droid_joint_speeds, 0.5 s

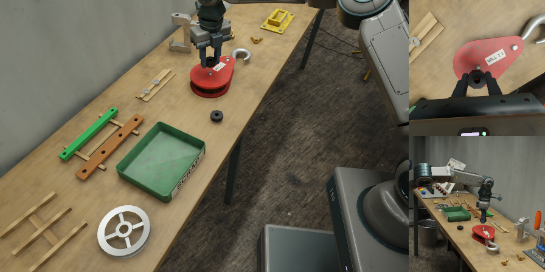R joints 69 58 56 67 -47 77 -140, 528 -434 102, -1 -1 -100, -84 -55 1, 36. Torso joints 464. Camera 465 313 639, 7 -63 -77, -99 -12 1

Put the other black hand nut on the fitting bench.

[-0.14, -0.19, -0.33, 0.09, 0.32, -0.14, 1.70, 0.76, 0.000]
